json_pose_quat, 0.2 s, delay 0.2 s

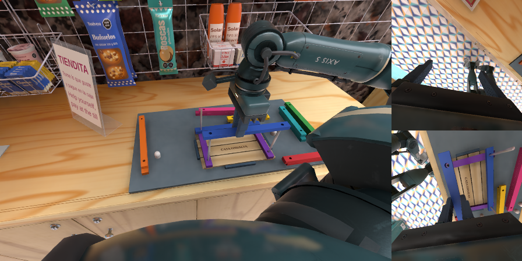R 294 -311 161, 1 0 -100, 91 -41 1, 19. L 420 419 337, 0 0 -100, 0 -100 0, 110. Base. Head -34 46. Camera 96 -45 474, 58 -39 -71, -56 -83 0
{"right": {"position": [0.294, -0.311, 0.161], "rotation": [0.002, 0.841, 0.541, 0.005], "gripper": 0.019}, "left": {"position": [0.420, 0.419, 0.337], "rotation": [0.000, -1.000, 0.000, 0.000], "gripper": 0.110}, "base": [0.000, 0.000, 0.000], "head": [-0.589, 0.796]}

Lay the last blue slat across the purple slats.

{"right": {"position": [0.294, -0.311, 0.130], "gripper": 0.000}}
